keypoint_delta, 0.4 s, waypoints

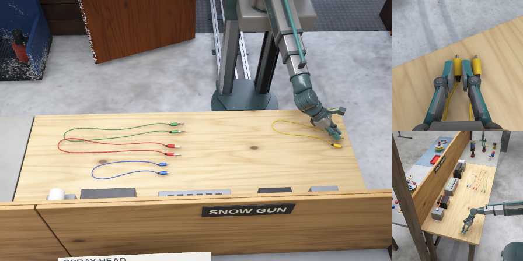R 617 1292 930, 70 67 -25, -33 0 -94, 13. Base. Camera 1328, 2 81 59, 100 -2 0

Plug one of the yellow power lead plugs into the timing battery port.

R412453452467500422461501455 B500500500
